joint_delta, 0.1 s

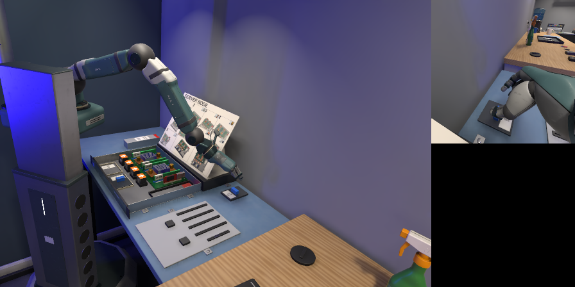R joints 86 61 86 -18 52, 143 -712 950, 50 -36 -79, -58 -82 0, 29, tips 15 16 125, 15 77 125, 6 43 75. Torso joints 766. Base. Camera -909 -896 1548, 88 24 -40, 30 -95 9

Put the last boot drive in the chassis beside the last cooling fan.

R501566461466511499t500500500i500500501m499500500 B500500500
